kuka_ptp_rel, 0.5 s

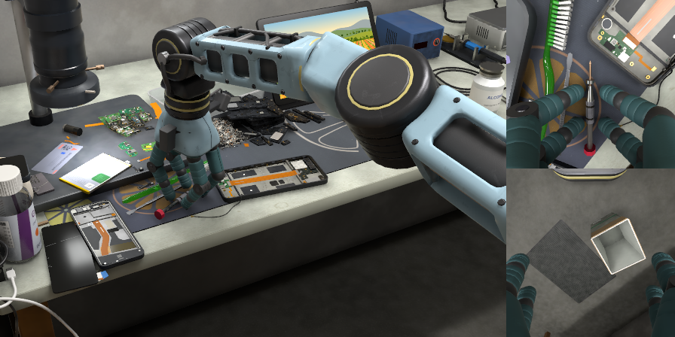R joints 91 18 -84 100 92 -96 -8, 411 3 61, 0 0 -100, 0 100 0, 112, tips 19 -66 131, 19 66 131, -19 66 131, -19 -66 131. L joints 102 42 118 30 -126 -77 6, 405 721 18, 2 7 -100, -29 -95 -7, 14, tips 19 16 131, 19 -14 131, -19 -14 131, -19 16 131. Torso joints 505. Camera -311 407 555, 81 24 -54, 29 -96 1

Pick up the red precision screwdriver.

R: PTP_REL {A1 0.00, A2 -0.14, A3 -0.03, A4 -0.18, A5 -0.01, A6 -0.02, A7 -0.03}
L: PTP_REL {A1 -0.71, A2 0.49, A3 0.29, A4 -1.01, A5 0.19, A6 -0.15, A7 0.35}
L: GRIP(0.0)
L: SET_thumb({thumb_x -0.1, thumb_y -9.2, thumb_z -0.4})
L: SET_index({index_x 0.0, index_y 8.8, index_z 0.7})
L: SET_middle({middle_x 0.0, middle_y 5.4, middle_z -0.1})
L: SET_ring({ring_x 0.0, ring_y -8.4, ring_z -1.2})
